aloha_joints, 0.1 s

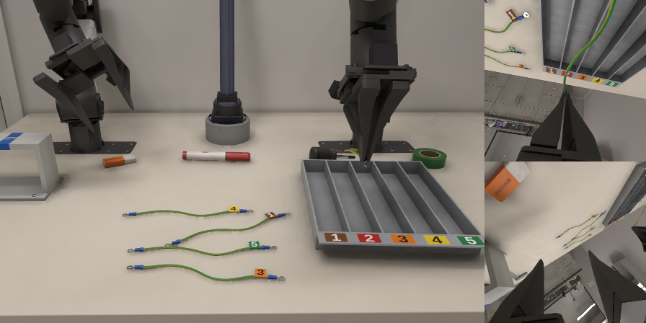R joints 12 -58 146 47 71 19, 213 -197 123, 59 46 -67, -18 88 45, 75. L joints 20 -3 110 41 98 16, 394 192 125, 54 -4 -84, 4 100 -2, 5. Camera 924 21 344, -92 1 -40, 1 100 0
[0.351, -0.049, 1.913, 0.724, 1.719, 0.272, 0.06, 0.216, -1.020, 2.543, 0.826, 1.246, 0.334, 1.00]

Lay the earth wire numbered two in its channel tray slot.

[0.351, -0.049, 1.966, 0.661, 1.727, 0.277, 0.04, 0.216, -1.020, 2.543, 0.826, 1.246, 0.334, 1.00]
